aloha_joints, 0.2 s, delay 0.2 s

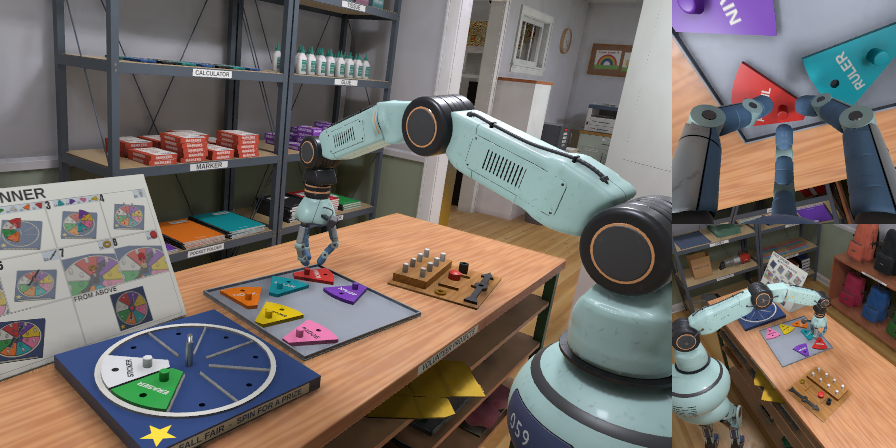R joints 64 65 47 6 66 -48, 289 -618 61, 0 1 -100, 95 -31 -1, 25, tips 0 -20 146, 18 10 146, -18 11 146. Torso joints 306. Base. Camera 570 582 502, -26 -93 -27, -97 24 10
[1.117, 1.139, 0.813, 0.100, 1.160, -0.844, 0.18, 0.000, -0.020, 0.146, 0.018, 0.010, 0.146, -0.018, 0.011, 0.146, 0.306, 0.000, 0.000, 0.000]

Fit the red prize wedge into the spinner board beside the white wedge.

[1.122, 1.247, 0.619, 0.096, 1.238, -0.813, 0.18, 0.000, -0.021, 0.146, 0.018, 0.010, 0.147, -0.018, 0.011, 0.146, 0.306, 0.000, 0.000, 0.000]
